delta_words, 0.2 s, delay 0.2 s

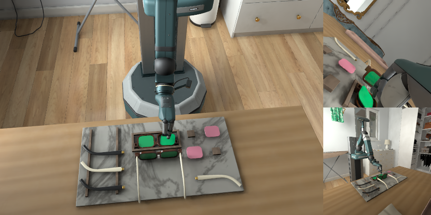R 21 798 452, -1 91 -42, -2 -42 -91, 0, tips 21 44 80, 17 48 125, 6 43 75. Base. Camera 846, 0 81 58, 100 0 0

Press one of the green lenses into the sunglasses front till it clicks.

R right 3 down 15 near 1 tipaway 0t500500500i500500500m500500500
